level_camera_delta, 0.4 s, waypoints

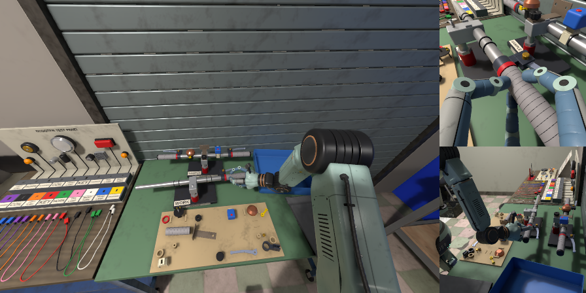R 60 620 489, -85 36 38, 52 46 72, 22, tips 0 -11 140, 21 11 144, -19 10 145. Base. Camera 740, 0 64 77, 100 0 0

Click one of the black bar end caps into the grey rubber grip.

R501500502497499499486t500512493i467485480m532484477 B500500500
